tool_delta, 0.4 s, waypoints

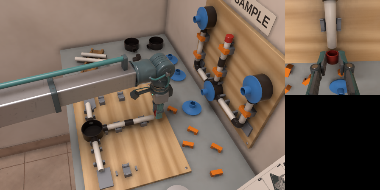R 67 752 633, 0 100 0, -28 0 96, 24. Base. Camera 1662, 1 72 69, 100 -1 0

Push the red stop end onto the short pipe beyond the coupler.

R500500508500500500489 B500500500
